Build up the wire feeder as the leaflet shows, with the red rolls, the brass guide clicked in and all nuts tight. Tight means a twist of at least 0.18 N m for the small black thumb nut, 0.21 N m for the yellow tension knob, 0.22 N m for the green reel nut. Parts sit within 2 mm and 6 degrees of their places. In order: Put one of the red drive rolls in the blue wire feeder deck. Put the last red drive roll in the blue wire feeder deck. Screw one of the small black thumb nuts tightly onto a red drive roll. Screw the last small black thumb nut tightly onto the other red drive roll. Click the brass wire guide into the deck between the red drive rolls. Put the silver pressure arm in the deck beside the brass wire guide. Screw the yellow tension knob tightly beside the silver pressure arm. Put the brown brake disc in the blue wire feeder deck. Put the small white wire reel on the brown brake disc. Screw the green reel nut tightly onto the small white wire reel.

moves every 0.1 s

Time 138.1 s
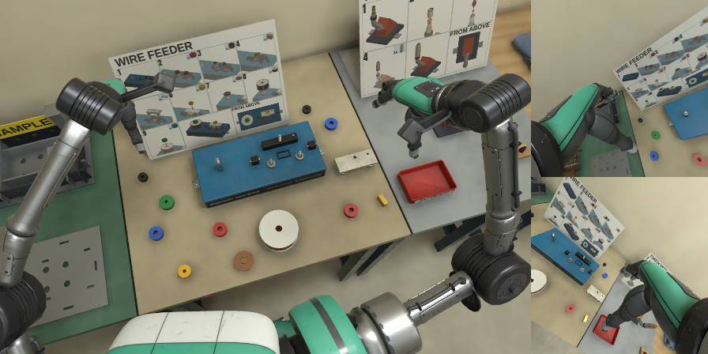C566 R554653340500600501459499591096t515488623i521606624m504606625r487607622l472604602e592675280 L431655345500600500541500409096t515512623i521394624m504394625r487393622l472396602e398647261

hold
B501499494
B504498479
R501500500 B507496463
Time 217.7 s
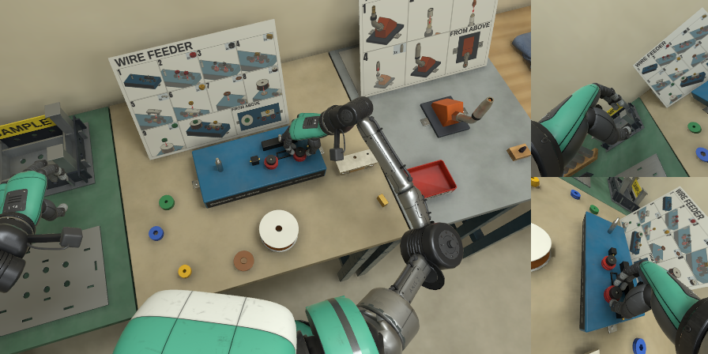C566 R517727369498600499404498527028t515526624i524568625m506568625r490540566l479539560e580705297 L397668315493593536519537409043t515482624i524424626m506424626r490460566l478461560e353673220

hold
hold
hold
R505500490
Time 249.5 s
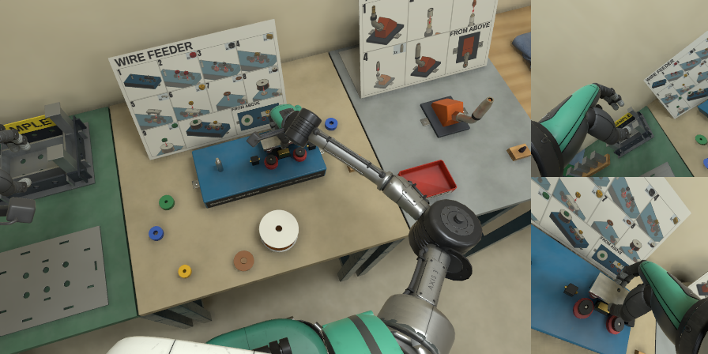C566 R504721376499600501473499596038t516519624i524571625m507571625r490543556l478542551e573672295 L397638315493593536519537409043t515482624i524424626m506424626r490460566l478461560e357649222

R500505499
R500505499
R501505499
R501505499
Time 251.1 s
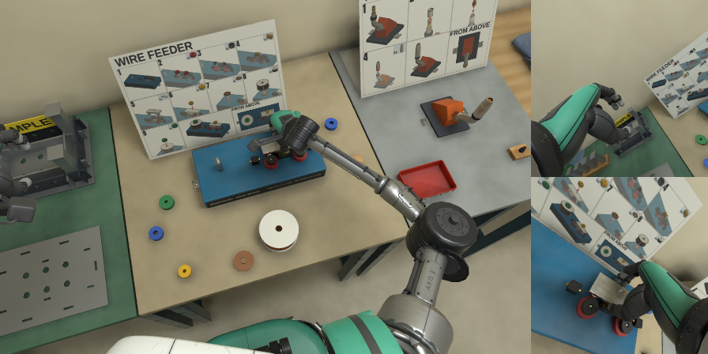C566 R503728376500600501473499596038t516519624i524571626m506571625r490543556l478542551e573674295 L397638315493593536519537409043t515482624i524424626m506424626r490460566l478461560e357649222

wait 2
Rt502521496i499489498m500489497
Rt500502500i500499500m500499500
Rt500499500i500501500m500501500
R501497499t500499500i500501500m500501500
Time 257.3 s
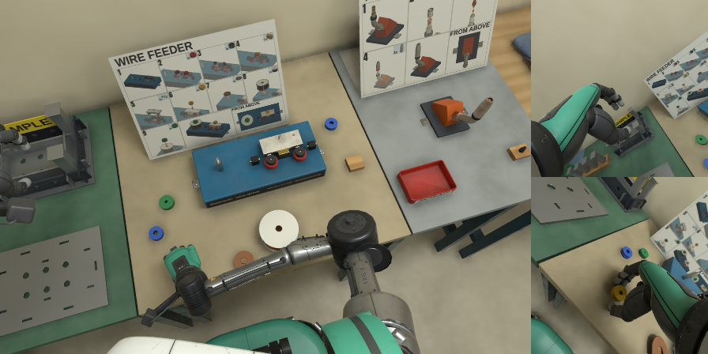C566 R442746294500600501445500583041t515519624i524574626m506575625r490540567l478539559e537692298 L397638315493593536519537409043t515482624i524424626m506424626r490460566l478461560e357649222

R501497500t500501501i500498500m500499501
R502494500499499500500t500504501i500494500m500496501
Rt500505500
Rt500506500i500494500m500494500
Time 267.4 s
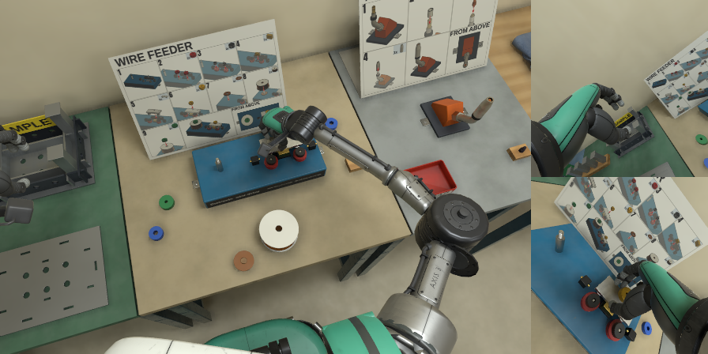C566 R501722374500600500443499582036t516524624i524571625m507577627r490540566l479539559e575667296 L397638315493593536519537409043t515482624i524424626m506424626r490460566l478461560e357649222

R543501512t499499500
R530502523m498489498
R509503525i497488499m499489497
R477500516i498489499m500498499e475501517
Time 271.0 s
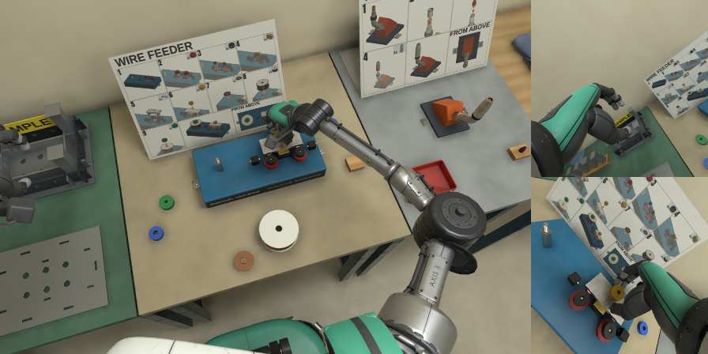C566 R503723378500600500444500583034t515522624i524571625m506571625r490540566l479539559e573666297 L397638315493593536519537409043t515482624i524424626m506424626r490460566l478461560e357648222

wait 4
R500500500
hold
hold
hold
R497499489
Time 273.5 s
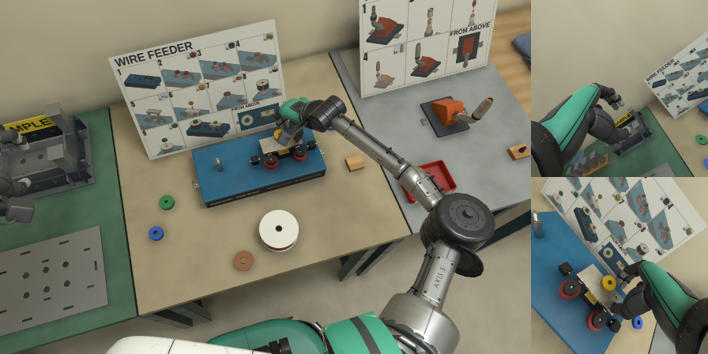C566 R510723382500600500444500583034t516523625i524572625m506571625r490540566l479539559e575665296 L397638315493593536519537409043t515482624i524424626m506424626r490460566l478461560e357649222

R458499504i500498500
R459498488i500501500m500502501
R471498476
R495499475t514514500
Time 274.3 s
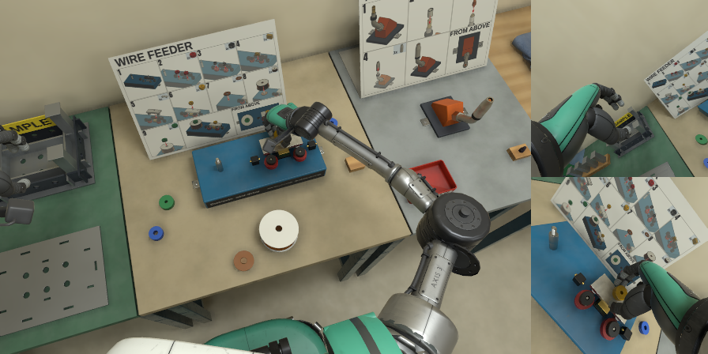C566 R503723377500600500444500583034t516524624i523571625m507574626r490540566l479539559e574666296 L397638315493593536519537409043t515482624i524424626m506424626r490460566l478461560e357649222

R499501506
hold
hold
hold
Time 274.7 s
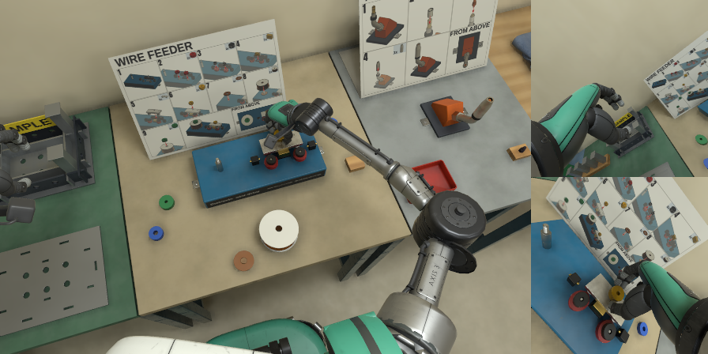C566 R503723379500600500444500583034t516523624i523571625m506571625r490540566l479539559e573666297 L397638315493593536519537409043t515482624i524424626m506424626r490460566l478461560e357649222

hold
Rt499502500i500498500m500497500
R500501500t499504500i500496500m500495500
Rt500504500m500495500
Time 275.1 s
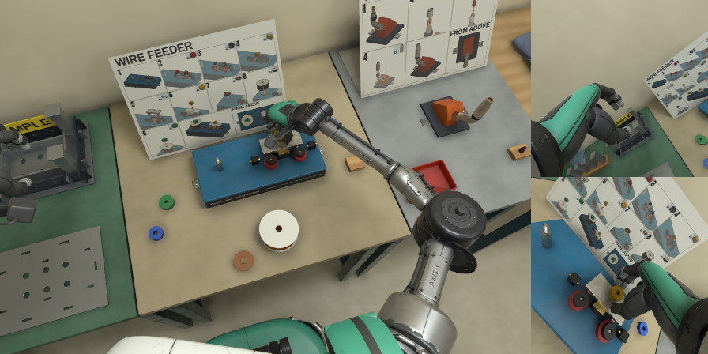C566 R503723379500600500444500583030t515524624i523570625m506569625r490540566l479539559e573666297 L397638315493593536519537409043t515482624i524424626m506424626r490460566l478461560e357649222

Rt500501500i500496500m500495500
Rt500499500i500496500m501500500
R500500500500501500500t500501500i501500500m500499499
R500500500500507500500t502515496i499495498m500493497r500500499l500500499
R500499500500513500500t503527492i498490497m499487495r500500497l500500497e499496501
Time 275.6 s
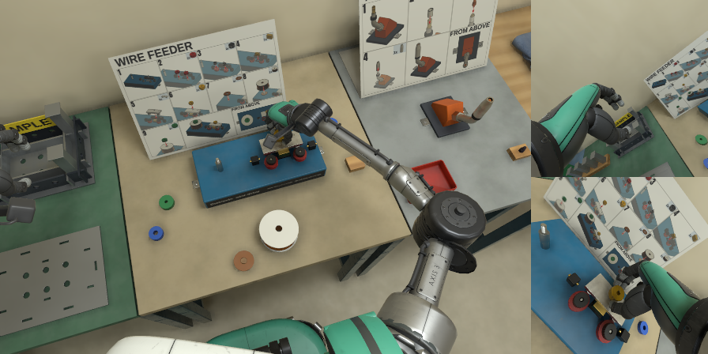C566 R503723379500600500447500585027t515525624i524567625m506566625r490540566l479539559e573666297 L397638315493593536519537409043t515482624i524424626m506424626r490460566l478461560e357649222

R500499500501516500500t504531489i498487496m499485494l501500497
R499499500501517500500t505530489i498486496r500500497
R499499501500517500500t506533487i498485495m500485493r500500497l501501497
R500499501500517500500m500484493
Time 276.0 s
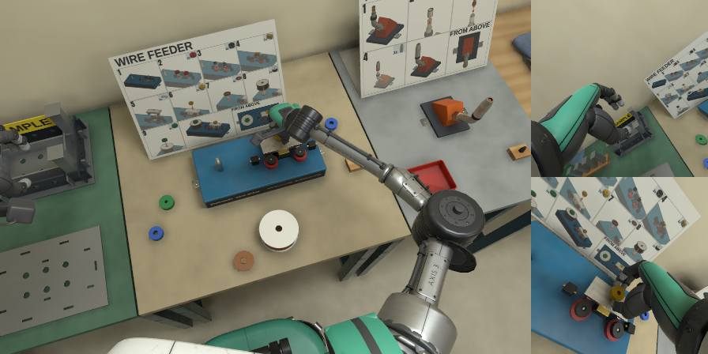C566 R503723378500600500466500594023t512527624i524565625m505565625r490540562l479539556e572666298 L397638315493593536519537409043t515482624i524424626m506424626r490460566l478461560e357648222

R500498501500517500500t508534486r500500497
R500498501500517499500t509534486r500500497l500500498
R501498501500517499500
R501498501501516500500t511534486r500501498l500500498
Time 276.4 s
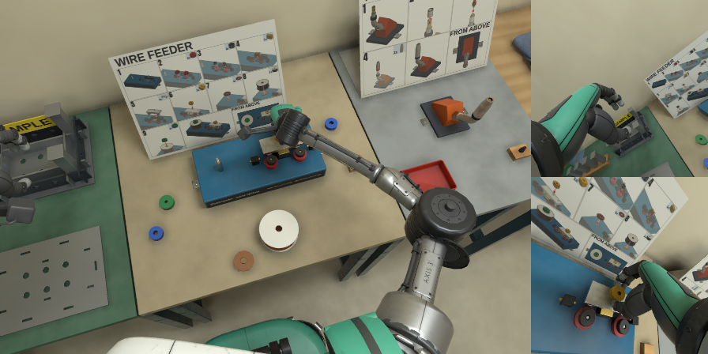C566 R503724378500600499492501600023t510528624i524565625m506565625r491540559l479540553e569667299 L397638315493593536519537409043t515482624i524424626m506424626r490460566l478461560e357648222

R501498501501513500500
R501498501500509500500
R501498502500507500500t512534486r499501499l500501499
R501498502500506499500
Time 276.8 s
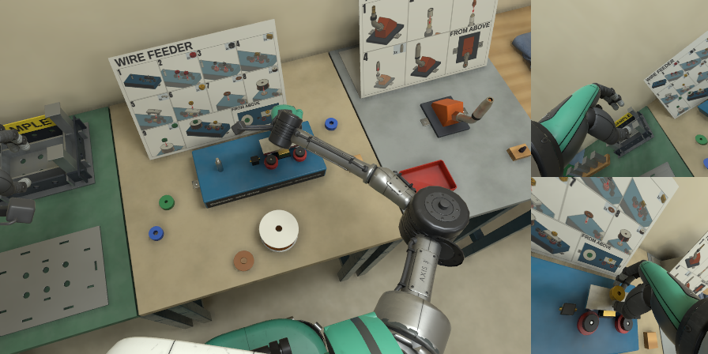C566 R503724379499600500506500600022t510527624i524564624m506565625r490541557l479540552e567667300 L397638315493593536519537409043t515482624i524424626m506424626r490460566l478461560e357648222

R501498501500506499500t514534486e496497503
R501498501500506500500r500501499l500501499
R501498501500506500500
R501498501500507500500
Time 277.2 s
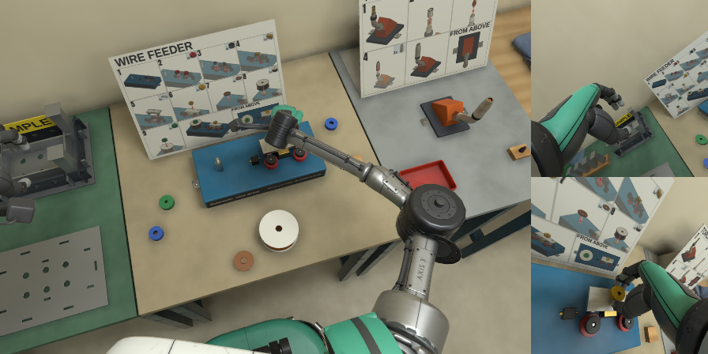C566 R503724379500600500514500599022t511527624i524564624m506565625r490542556l478541551e566667301 L397638315493593536519537409043t515482624i524424626m506424626r490460566l478461560e357649222

R501498501500507500500
R501498501500506500500t514534485i497486495r500501500
R501498501500506499500
R501498501500506499500
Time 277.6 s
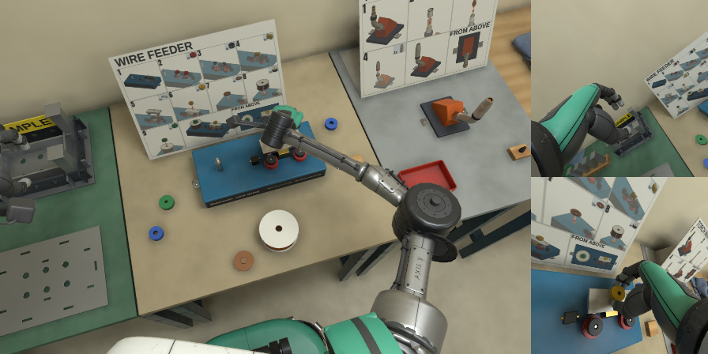C566 R503724378500600500522500598022t511528624i524564624m506565625r490543556l478542550e564667302 L397638315493593536519537409043t515482624i524424626m506424626r490460566l478461560e357649222

R500500500500500500500t515534485
hold
hold
hold
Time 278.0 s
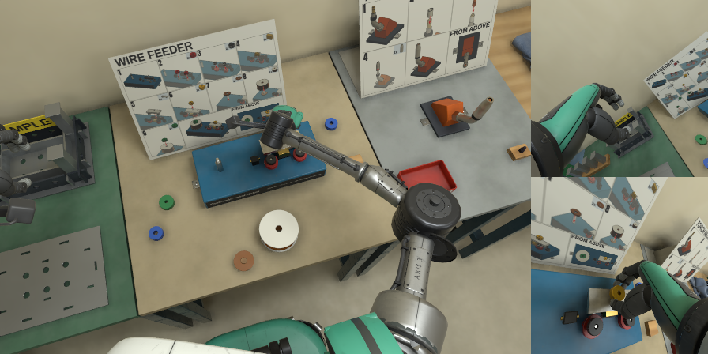C566 R503724378500600500521500598022t514528624i524564625m505565625r490543556l478541550e564667301 L397638315493593536519537409043t515482624i524424626m506424626r490460566l478461560e357649222

hold
R500499500t511529489i497487496m500485494 L508509499499500500500t500501500i500498500m500499500
Rt505513497i499495499m500494498 L518520499t500507500i500493500m500493500
R500498500t500499500i500501500m499500500 L529533499497501500500t500510500i500490500m500490500
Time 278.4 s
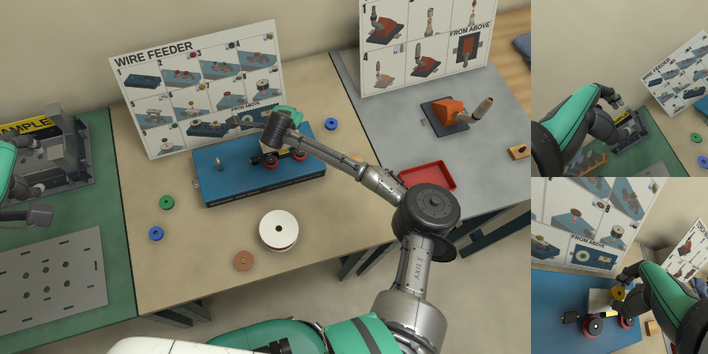C566 R503724378500600500521500598024t514527624i524565625m506566625r490543556l478541550e564667301 L402644315493593535519536409051t515486624i524420626m507420626r490460566l478461560e357649222

R501497500500500500500t500499500m500501500 L538543498496502499500
R505490499500499500500t500499500i500502500m500501500 L543549497495502499500
R511481497500496500500t500499500i500502500m500502500 L544550496495502499500
R525473494500488500500t500496500i500504500m500504500 L545550496494502499500
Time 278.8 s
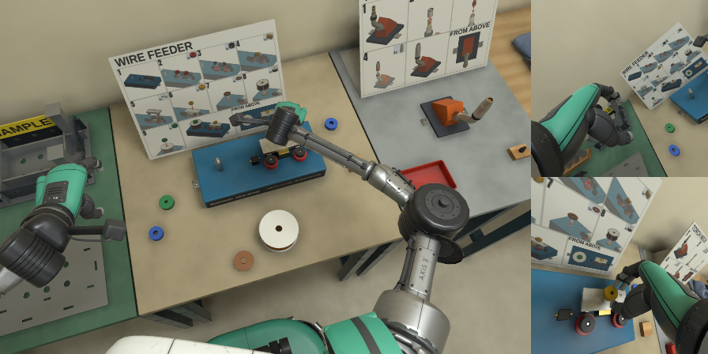C566 R505720378500600500518500598028t514525624i525568625m505568625r490543556l478541550e567666300 L417662314495595530517530406063t515492624i524414626m507414626r490460566l478461560e359655230

R537471491500479500500t501491500i499509500m500509500r500500503l500499503 L544550496494502499500
R545473490499475501500t501493500i499507500m501507500r500499504l501497504 L545550495494503499500
R545477489499475501500r500496505l501498506 L544551494493503498500
R535483492500482500500i500501500r500498505l500499503 L543551493493503498500
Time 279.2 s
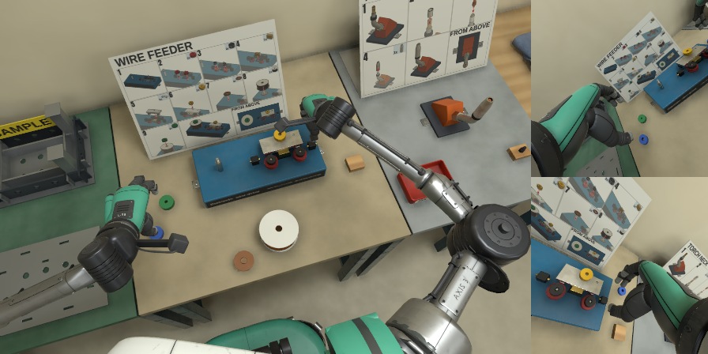C566 R524707374500600500483500598043t515517624i524575625m506576626r490540561l479539555e585660289 L438686311498598519513519403063t515492624i524414626m507414626r490460566l478461560e365663242

R523489494500489500500r500500504l500500502 L542551492493502499500
R511495497r500501503l500500502 L542551490494502499500
Rr500500502 L542551489494502499500
Rr500500502 L542550488494503499500
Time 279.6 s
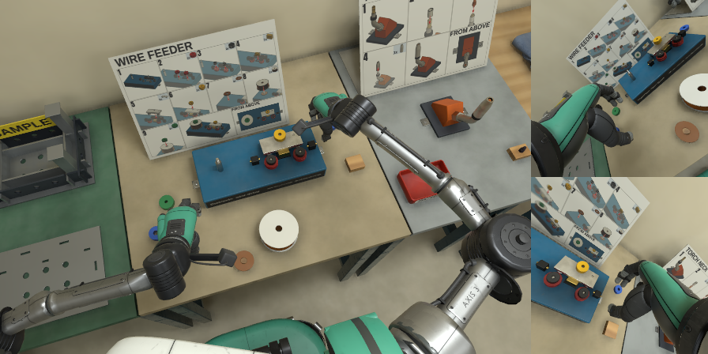C566 R528705373500600500476500597044t515517624i524576625m506576626r490541564l478539558e589658285 L454706308499599511511511401063t515492624i524414626m507414626r490460566l478461560e376674252

Rr500499501l500500502 L541550488494502499500
Rr500500501 L540551488495502498500
L538550488496502498500e527513515
L530544490497502499500e522501516
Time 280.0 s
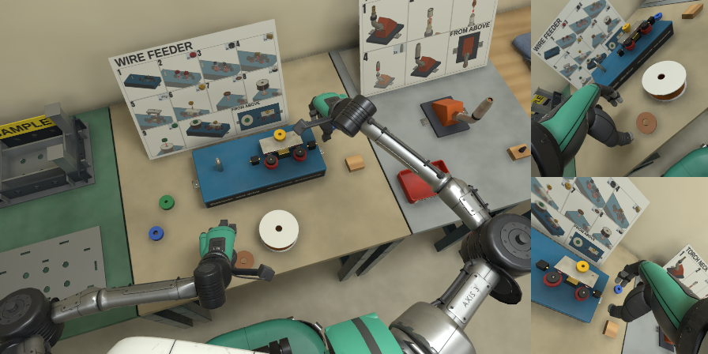C566 R528705373500600500477500597044t515517624i524576625m506576626r490540566l478539559e589658285 L473730302501600503508503400063t515492624i524414626m507414626r490460566l478461560e388682259

L520535494e517499512
L510521497
L503509499
L500502500
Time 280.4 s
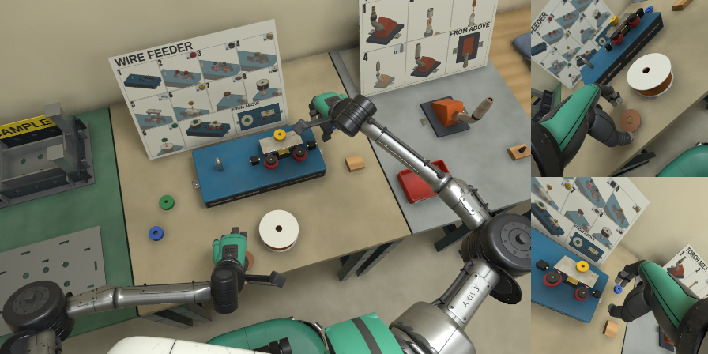C566 R528705373500600500477500597044t515517624i524576625m506576626r490541566l478539559e589658285 L477738301501600502507502400063t515492624i524414626m507414626r490460566l478461560e393683262

L500501500499500500500
hold
hold
hold
L500500499
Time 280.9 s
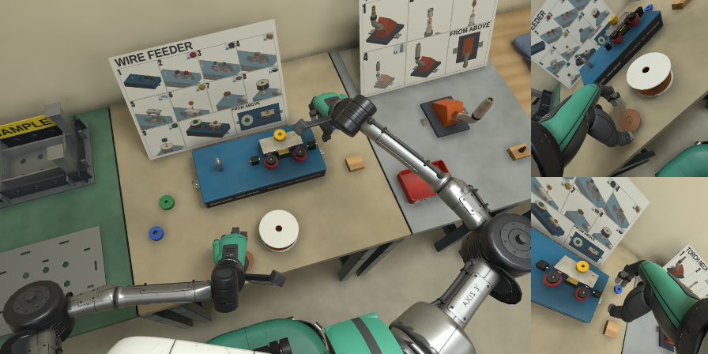C566 R528705373500600500477500597044t515517624i524576625m506576626r490541566l478539559e589658285 L477738301501600501507501400063t515492624i524414626m507414626r490460566l478461560e393683262

L501502498e501496503
L502503497e502494505
L502503497501500501500e503493506
L501503498e503495504
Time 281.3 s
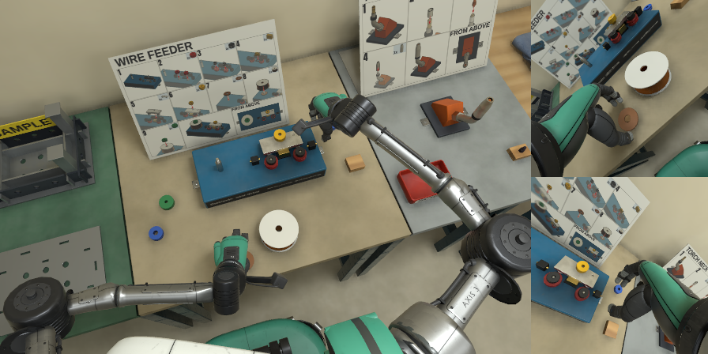C566 R528705373500600500477500597044t515517624i524576625m506576626r490541566l478539559e589658285 L477739300501600502507502400063t515492624i524414626m507414626r490460566l478461560e394681264

L500504499
L500505500
L500505500
L500505500
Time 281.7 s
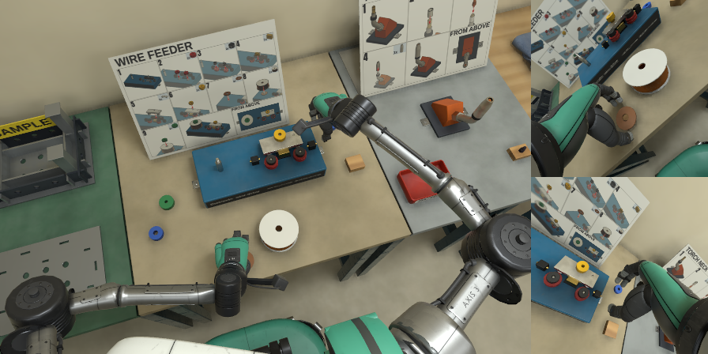C566 R528705373500600500477500597044t515517624i524576625m506576626r490541566l478539559e589658285 L478741300501600502507502400063t515492624i524414626m507414626r490460566l478461560e395681264

L500505500e501497502
L500505499e502494504
L500504500e502493505
L500505500e502495503
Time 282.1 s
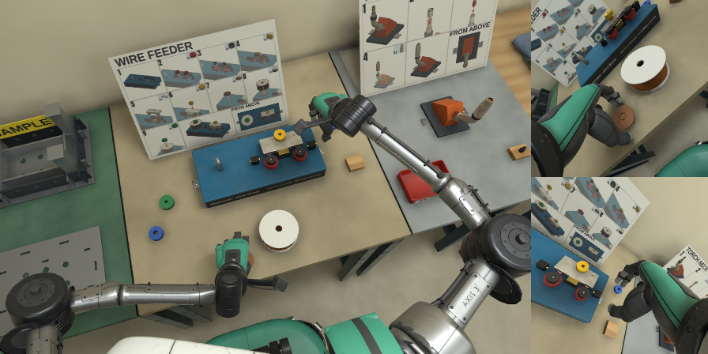C566 R528705373500600500477500597044t515517624i524576625m506576626r490541566l478539559e589658285 L478743300501600502507502400063t515492624i524414626m507414626r490460566l478461560e395679265

L500505500e501499501
L500505500
L500505499
L500504500
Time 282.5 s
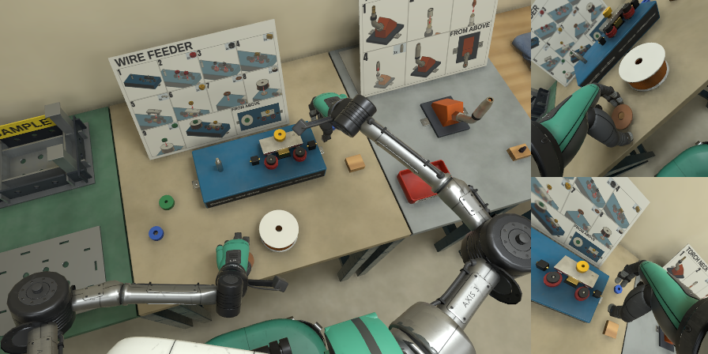C566 R528705373500600500477500597044t515517624i524576625m506576626r490541566l478539559e589658285 L478745300501600502507502400063t515493624i524414626m507414626r490460566l478461560e396679265

R500500500 L500500500
hold
hold
hold
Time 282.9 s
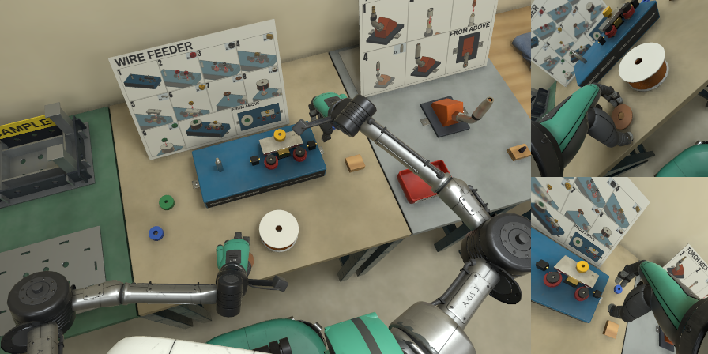C566 R528706373500600500477500597044t515517624i524576625m506576626r490541566l478539559e589658285 L478745300501600502507502400064t515493624i524414626m507414626r490460566l478461560e396679266

hold
hold
L499499500500501501500t500493500i500505500m500506500
L499498501t500488500i500511500m500511500
L500498501t500487500i500512500m500512500
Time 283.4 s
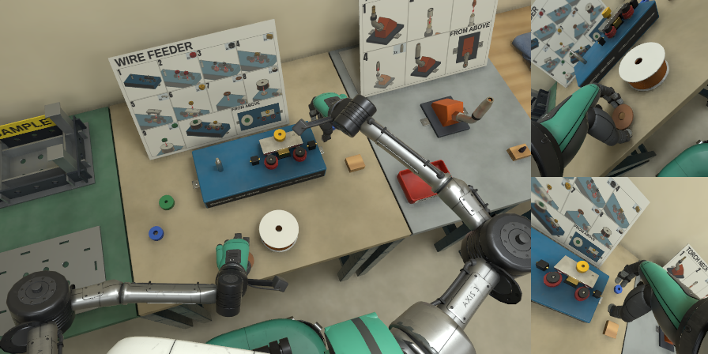C566 R528706373500600500477500597044t515517624i524576625m506576626r490541566l478539559e589658285 L477745300500600502506502400049t515485624i524421626m507421626r490460566l478461560e396679266

Lt500498500i500501500m500501500
Lt500495499i500500499m500501499r500500498l501499498
Lt500493499i499501499r500500497
Li499504500m500504499l501500497
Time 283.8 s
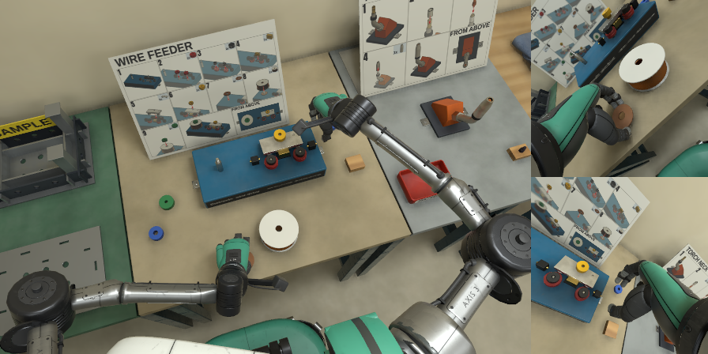C566 R528705373500600500477500597044t515517624i524576625m506576626r490541566l478539559e589658285 L478745300500600502506502400047t515483624i524421625m507422625r490460564l479461558e396679266

Li499505500m500505499r500500497l500500497
Lt501494499i500505500r500500497
Lr500500497l500500498
Lt501493499r500500497l501499498
hold
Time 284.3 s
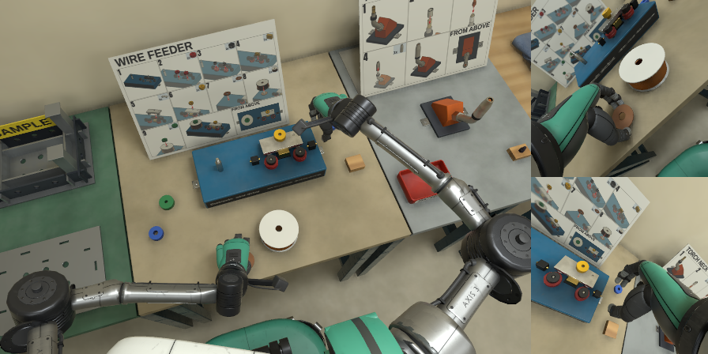C566 R528705373500600500477500597044t515517624i524576625m506576626r490541566l478539559e589658285 L478745300500600502506502400046t515484624i524422625m507423625r490460560l479460554e396679266

Lr500499498l500499498
hold
L500498500
L500491500r499499499l500499499
L499482500
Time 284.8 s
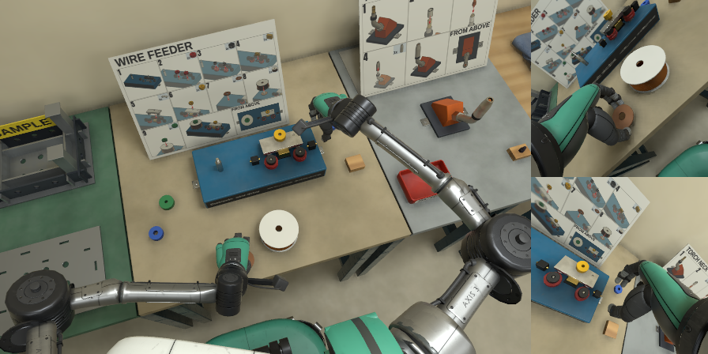C566 R528706373500600500477500597044t515517624i524576625m506576626r490541566l478539559e589658285 L478742300500600502506502400046t515484624i524422625m507423625r490459558l478459553e396678266

L499470501
L499460504
L498455510
L495455518
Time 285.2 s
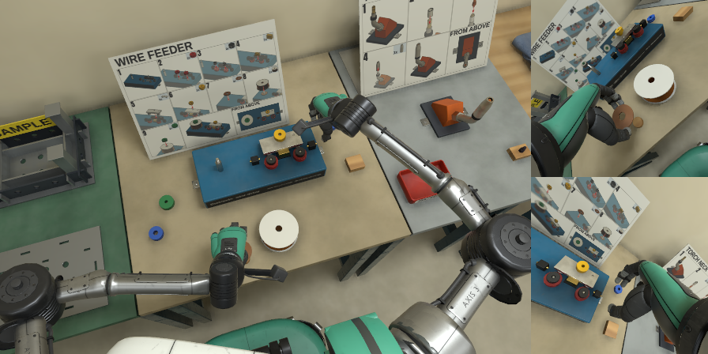C566 R528705373500600500477500597044t515517624i524576625m506576626r490541566l478539559e589658285 L477726303500600502506502400046t515484624i524422625m507423625r490458558l478458552e394671268

L492461528
L490469536
L488480543e498489501
L487488547e500495501
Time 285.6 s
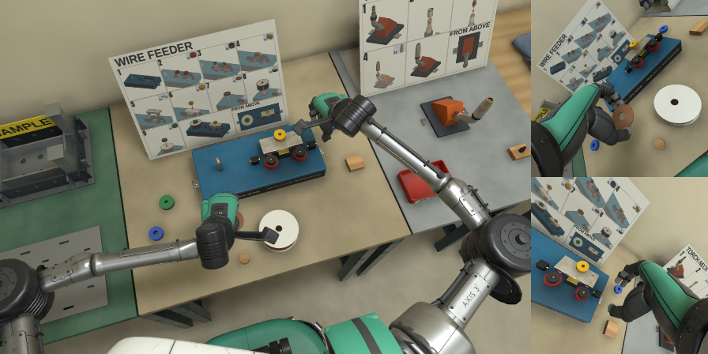C566 R528706373500600500477500597044t515517624i524576625m506576626r490541566l478539559e589658285 L472714319500600502506502400046t515484624i524422625m507423625r490458558l478458552e392663268

L487495548
L487498549
L487500549
L486501549501499500500
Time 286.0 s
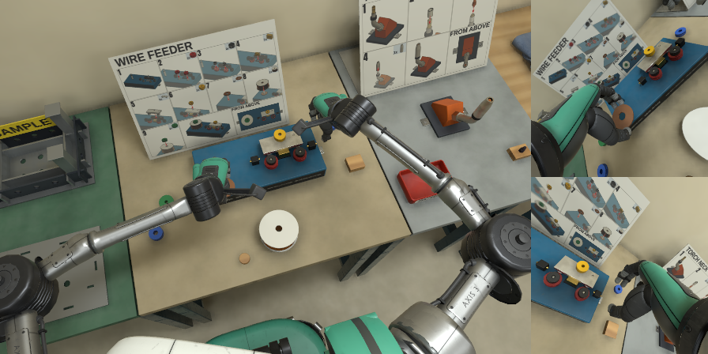C566 R528705373500600500477500597044t515517624i524576625m506576626r490541566l478539559e589658285 L467714339500600501506501400046t515484624i524422625m507423625r490458558l478458552e394662270

L487502547
L488503544
L490504536
L493506527
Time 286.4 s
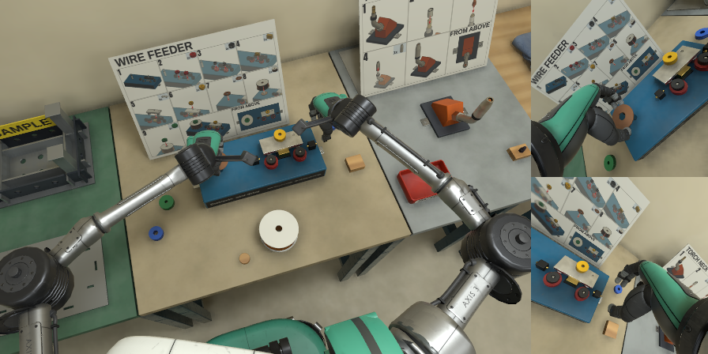C566 R528706373500600500477500597044t515517624i524576625m506576626r490541566l478539559e589658285 L462715357500600501507501400046t515484624i524422625m507423625r490458558l478458552e400661273

L496506515
L498505506
hold
L500501500
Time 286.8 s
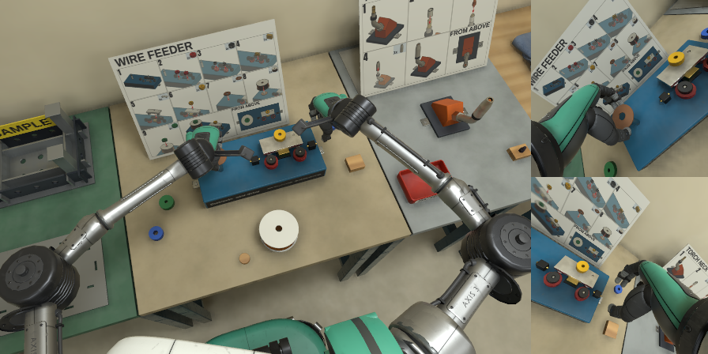C566 R528705373500600500477500597044t515517624i524576625m506576626r490541566l478539559e589658285 L461716359500600501507501400046t515484624i524422625m507423625r490458558l478458552e402662274

hold
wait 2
L501501499t501494500i499503500m500502500r500499500
L501503499t501495500i499502500l500501501
L501504498r500500501
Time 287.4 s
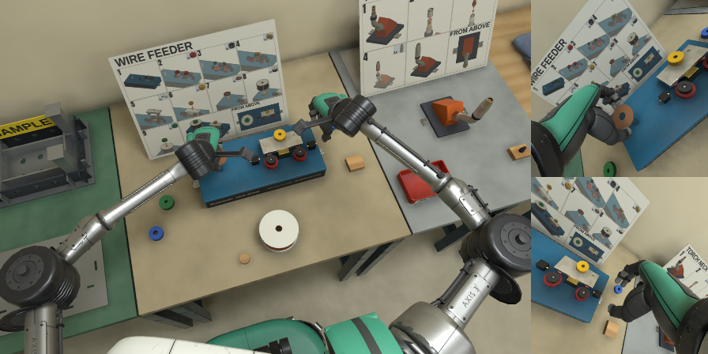C566 R528706373500600500477500597044t515517624i524576625m506576626r490541566l478539559e589658285 L461717359500600502507502400046t515484624i524422626m507423625r490458558l478458552e402662274

L500504499t500496500m500502500r500501502l501501502
L500505499
L500505500m500501500r500500502l501500502
L500505500t500496500
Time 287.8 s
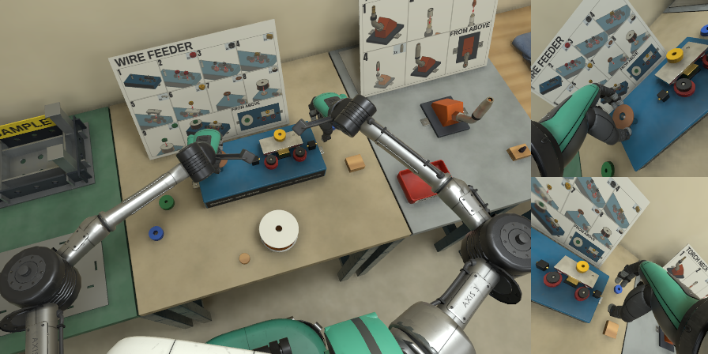C566 R528706373500600500477500597044t515517624i524576625m506576626r490541566l478539559e589658285 L461719359500600502507502400047t515484625i523422626m507422626r490459560l479460554e402663274

L500504500
L500504500t500497499i500502499r500501501
L500504500l500501501
L500504500
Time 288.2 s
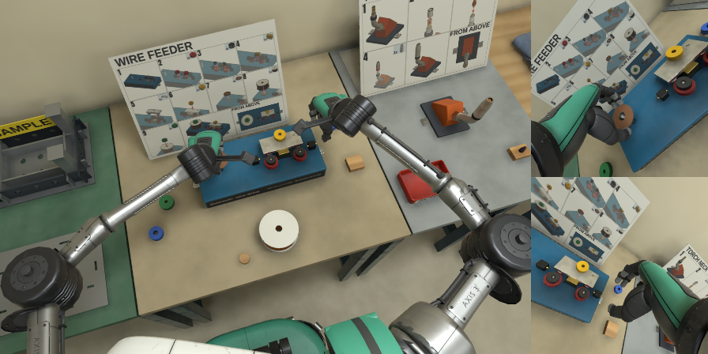C566 R528706373500600500477500597044t515517624i524576625m506576626r490541566l478539559e589658285 L461721359500600502507502400047t515484624i524422625m507422626r490459561l479460555e403664274

L500504500
L500504500
L499503500
L499502500
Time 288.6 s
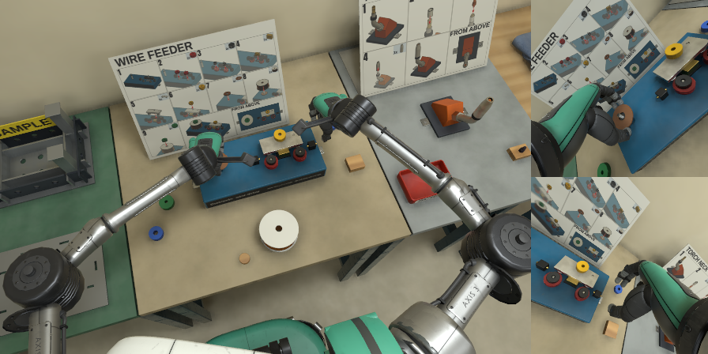C566 R528706373500600500477500597044t515517624i524576625m506576626r490541566l478539559e589658285 L461723359500600502507502400047t515484624i524422625m507422626r490459562l478461556e403665273

L499501499
hold
L500500499
L501500500
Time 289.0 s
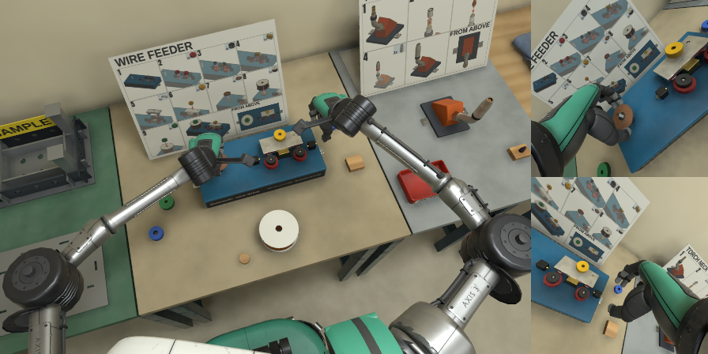C566 R528705373500600500477500597044t515517624i524576625m506576626r490541566l478539559e589658285 L461723359500600502507502400047t515484624i524422625m507422626r490459562l478461556e403665273

hold
L500501501
L499501501
hold
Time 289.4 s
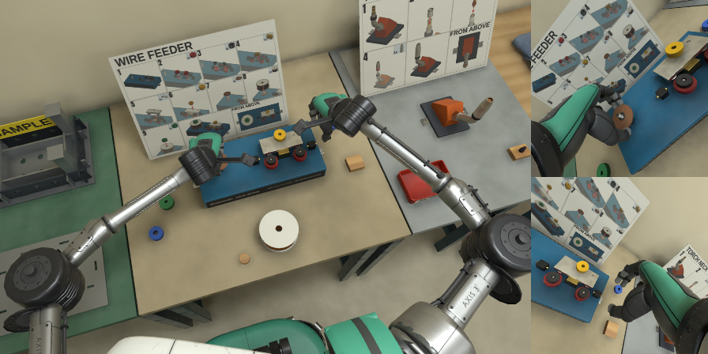C566 R528706373500600500477500597044t515517624i524576625m506576626r490541566l478539559e589658285 L461724360500600502507502400047t515484624i524422625m507422626r490459562l478461556e403665273

L499500499
L499500498
L500501498
L501501499t500497500i500501500r500500501
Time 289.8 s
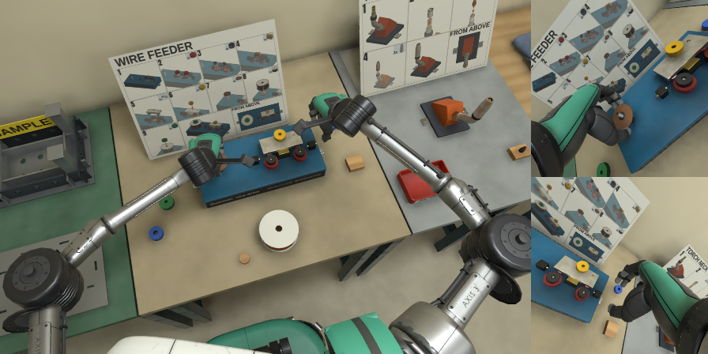C566 R528706373500600500477500597044t515517624i524576625m506576626r490541566l478539559e589658285 L461724359500600502507502400047t515484624i524422625m507422626r490459562l478461556e403665273

L502500501m500502499
L501500501i500502500
L500500500
hold
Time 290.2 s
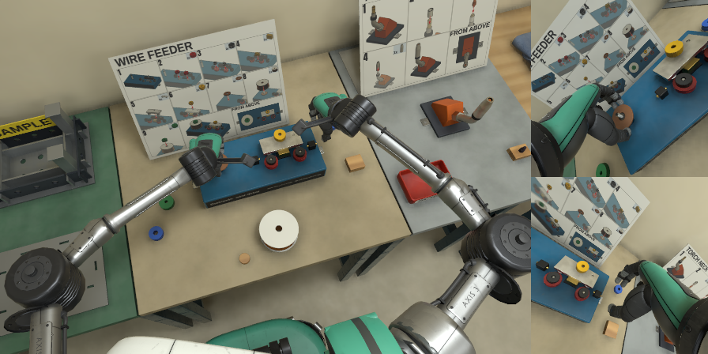C566 R528705373500600500477500597044t515517624i524576625m506576626r490541566l478539559e589658285 L461724359500600502507502400047t515485624i524422625m506423625r490460562l478461556e403665273

hold
L500501499t501493500i500503500m500502500r500499499
L500503499m500503500r500499498l500499498
L500505500r500499497
